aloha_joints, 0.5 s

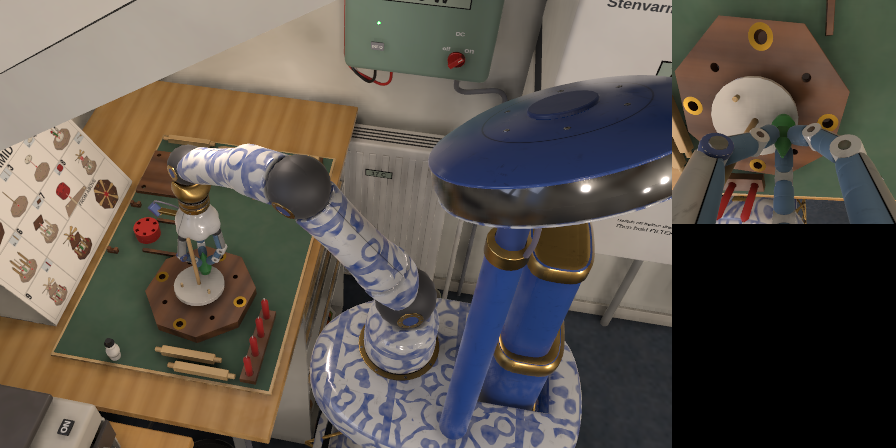R joints -17 27 -42 104 27 60 88, 487 -96 895, 0 9 -100, -56 -82 -8, 10, tips 0 -14 146, 11 6 146, -12 7 146. Torso joints 447. Base. Camera 52 721 2062, 12 -63 -77, -98 -19 0
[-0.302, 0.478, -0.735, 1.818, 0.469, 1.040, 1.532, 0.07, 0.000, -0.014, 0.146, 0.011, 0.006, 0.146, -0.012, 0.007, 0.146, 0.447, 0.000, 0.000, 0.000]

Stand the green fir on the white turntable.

[-0.302, 0.477, -0.734, 1.819, 0.469, 1.040, 1.532, 0.13, 0.000, -0.018, 0.146, 0.015, 0.009, 0.146, -0.016, 0.008, 0.146, 0.447, 0.000, 0.000, 0.000]
